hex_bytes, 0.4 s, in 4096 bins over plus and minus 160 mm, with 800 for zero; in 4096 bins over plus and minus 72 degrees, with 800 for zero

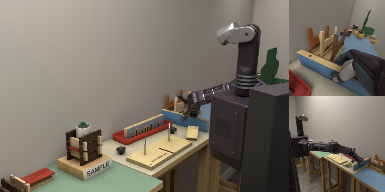R 214 593 1669, -43 84 34, 57 -4 82, 26, tips 13 20 105, 18 58 106, 3 60 105, -11 59 102, -23 62 92. Base. Camera 641, 0 28 96, 100 -1 0

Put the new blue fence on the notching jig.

7FC7FF80D800800800CEF8027FA80280078A80280079B8018007A08007FE79A800800800800
